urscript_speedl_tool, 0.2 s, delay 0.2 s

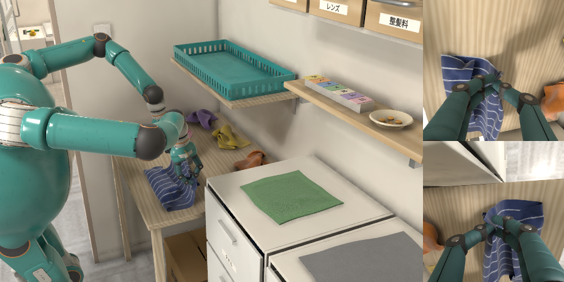R -89 777 1310, 18 98 7, -90 20 -38, 0, tips 0 -7 143, 12 5 145, -12 4 145. L -176 766 1526, 20 98 8, 90 -21 39, 0, tips 0 7 146, 12 -5 147, -12 -5 147. Base. Camera 868, -1 43 90, 100 3 0

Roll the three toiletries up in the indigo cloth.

speedl(in_tool([-0.003, 0.086, -0.036, 0.29, 0.01, 0.00]), a=5) # right
rq_move(255) # right
set_thumb([0.000, 0.000, 0.000]) # right
set_index([0.000, 0.000, 0.000]) # right
set_middle([0.000, 0.000, 0.000]) # right
speedl(in_tool([0.003, -0.095, -0.040, -0.20, 0.00, 0.00]), a=5) # left
rq_move(255) # left
set_thumb([0.000, 0.000, 0.000]) # left
set_index([0.000, 0.000, 0.000]) # left
set_middle([0.000, 0.000, 0.000]) # left
set_base([0.000, 0.000, 0.00])
